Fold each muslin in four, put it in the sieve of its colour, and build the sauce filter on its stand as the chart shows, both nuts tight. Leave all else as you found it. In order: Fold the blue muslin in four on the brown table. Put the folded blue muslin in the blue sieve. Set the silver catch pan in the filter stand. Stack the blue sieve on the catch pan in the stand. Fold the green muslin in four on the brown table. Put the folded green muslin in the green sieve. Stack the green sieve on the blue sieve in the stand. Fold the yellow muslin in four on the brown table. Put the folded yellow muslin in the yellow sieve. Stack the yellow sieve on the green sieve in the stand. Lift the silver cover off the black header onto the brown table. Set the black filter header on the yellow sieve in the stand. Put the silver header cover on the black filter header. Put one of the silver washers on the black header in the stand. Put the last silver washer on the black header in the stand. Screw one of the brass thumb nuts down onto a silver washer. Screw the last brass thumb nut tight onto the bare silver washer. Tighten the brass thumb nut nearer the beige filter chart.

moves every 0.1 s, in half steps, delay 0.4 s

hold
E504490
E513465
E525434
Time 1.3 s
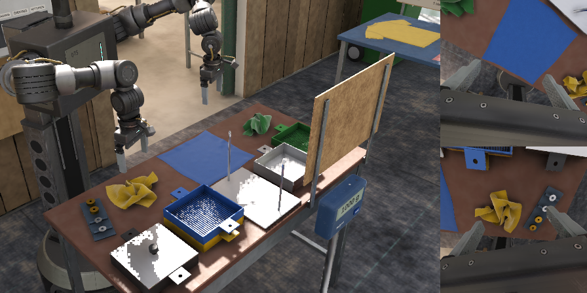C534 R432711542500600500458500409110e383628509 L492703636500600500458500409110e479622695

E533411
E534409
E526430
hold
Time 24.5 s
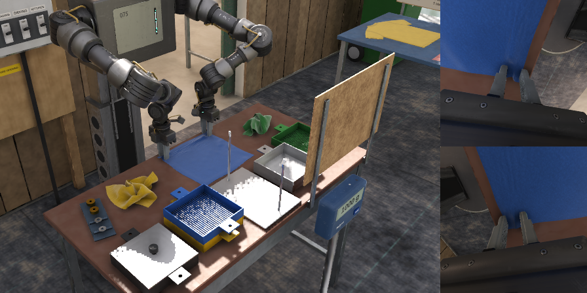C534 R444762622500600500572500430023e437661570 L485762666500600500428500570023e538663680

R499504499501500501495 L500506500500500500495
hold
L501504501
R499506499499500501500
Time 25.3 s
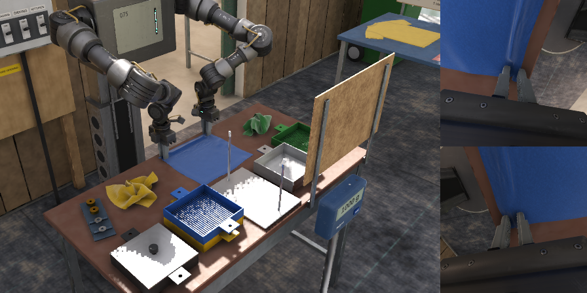C534 R444762622500600500571500430014e436661570 L485762666500600499429500570014e538663680

R499504499500500500497 L501506501501500499497
R499506499
R499506499500500500495 L501504501
hold
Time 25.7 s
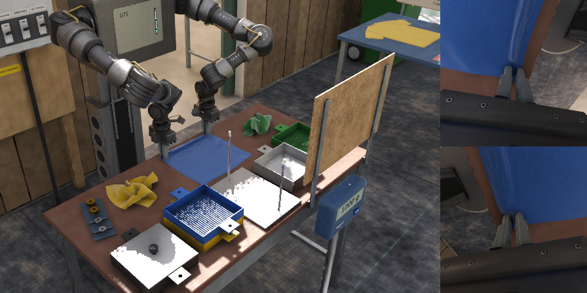C534 R444762622500600500571500430010e437661570 L485762666499600500429500570009e538663680

R499504499
hold
hold
hold
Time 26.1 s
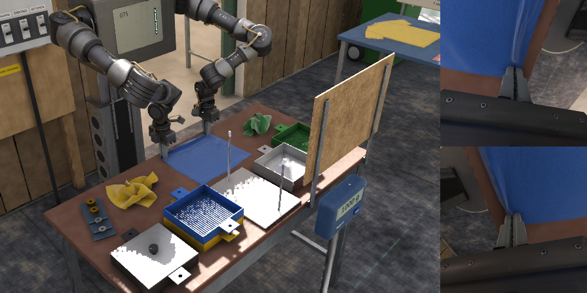C534 R444762622500600500571500430003e437661570 L485762666500600500429500570003e538663680

R499506499
hold
L501506501
R499504499
hold
L501504501
R499506499
hold
R499504499
hold
L501506501
hold
R499506499 L501504501
hold
hold
R499504499
hold
L501506501
hold
R499506499 L501504501
hold
hold
R499504499
hold
L501506501
hold
R499506499 L501504501
hold
hold
R499504499
hold
L501506501
hold
R499506499 L501504501
hold
hold
R499504499
hold
L501506501
hold
R499506499 L501504501
hold
hold
R499504499
L501506501
hold
hold
R499506499 L501504501
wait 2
R500498497 L504496499
R503488494499500501500 L507488496
R507476490 L513476493500498500500
R511466489 L514468489
R514464486 L517464486
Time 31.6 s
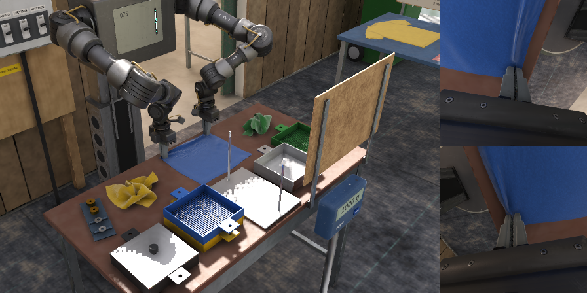C534 R444762622500600500571500430003e436661570 L485762666500600500429500570003e538663680

R517464480 L519464482
R519466479 L520466480
R523468478 L523466478
R521472479 L523472478
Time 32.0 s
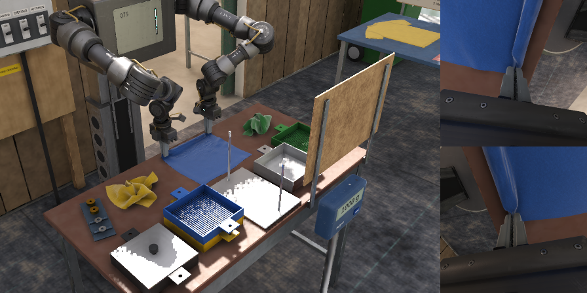C534 R445758621500600500571500430003e437658569 L487758665500600500428500570003e539659680

R526474478 L524474476
R526476475 L524476476
R527478473 L527478473
R529480472e496470490 L529480472e504470501
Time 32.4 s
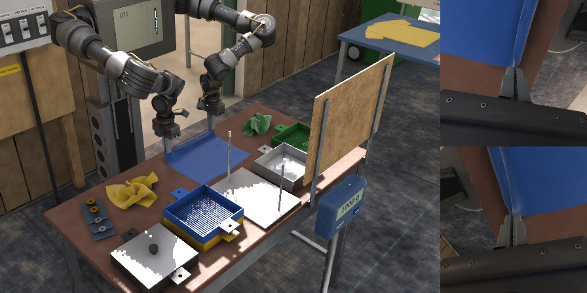C534 R449752617500600499571500430003e437651566 L491751661500600500428500570003e541652680

R530482471 L530482471
R530486471 L530486471
R530490471 L530490471
R530496471 L530496471
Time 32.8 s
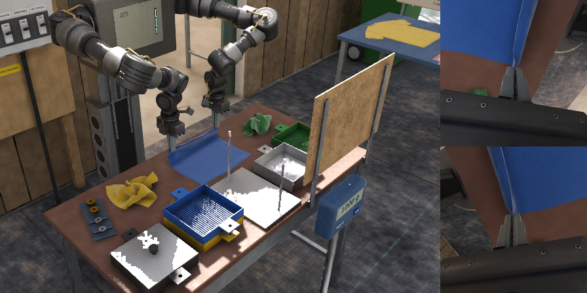C534 R454747612500600499571500430003e435646564 L496746656500600500428500569003e543647681

R531502469 L530502471
R531508469 L531508469499500499500
R530510471 L530510471
R529514469 L531512469
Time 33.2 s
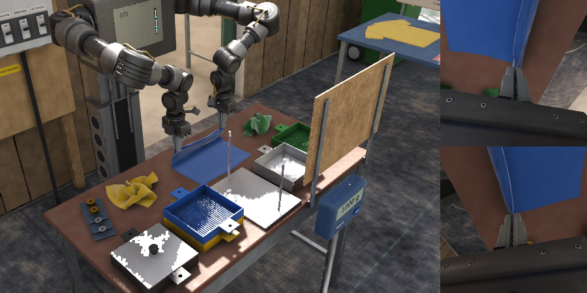C534 R460744606500600499571500430003e434642562 L502744650500600500428500570003e544642681

R530516471 L530514471
R529518472 L529518472
R527518473 L527520473
R526520475e508508509 L526522475e492506486
